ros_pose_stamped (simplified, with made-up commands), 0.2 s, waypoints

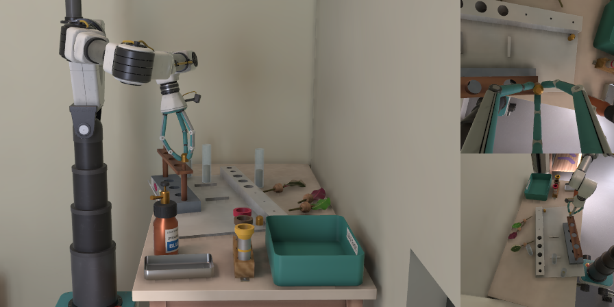R 345 -214 192, 21 -11 -97, -23 -97 7, 18, tips 0 -14 199, 14 8 199, -14 9 199. Base. Camera 443 -2296 705, 2 97 -24, 100 -2 0
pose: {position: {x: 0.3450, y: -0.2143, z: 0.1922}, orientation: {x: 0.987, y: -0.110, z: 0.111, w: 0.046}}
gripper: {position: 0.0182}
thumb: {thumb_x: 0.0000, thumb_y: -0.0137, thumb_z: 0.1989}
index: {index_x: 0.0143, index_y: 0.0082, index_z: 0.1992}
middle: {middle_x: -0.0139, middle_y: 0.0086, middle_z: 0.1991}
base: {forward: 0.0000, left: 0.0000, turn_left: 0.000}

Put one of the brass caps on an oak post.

pose: {position: {x: 0.3405, y: -0.2099, z: 0.1873}, orientation: {x: 0.988, y: -0.103, z: 0.112, w: 0.037}}
gripper: {position: 0.0032}
thumb: {thumb_x: 0.0000, thumb_y: -0.0014, thumb_z: 0.1950}
index: {index_x: -0.0008, index_y: -0.0014, index_z: 0.1933}
middle: {middle_x: 0.0014, middle_y: -0.0003, middle_z: 0.1931}
